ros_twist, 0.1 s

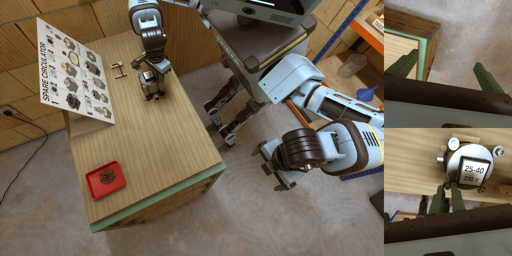R 441 -75 145, 0 -1 -100, 33 -94 0, 14. L 307 463 231, 0 0 -100, 0 100 0, 110. Base. Camera 589 470 838, -21 -36 -91, -89 46 3

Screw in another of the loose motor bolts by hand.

right_twist: {linear: {x: 0.014, y: 0.012, z: -0.001}, angular: {x: 0.00, y: 0.03, z: 2.19}}
right_gripper: {position: 0.014}
left_twist: {linear: {x: 0.000, y: 0.000, z: 0.000}, angular: {x: 0.00, y: 0.00, z: 0.00}}
left_gripper: {position: 0.110}
cmd_vel: {linear: {x: 0.000, y: 0.000}, angular: {z: 0.00}}
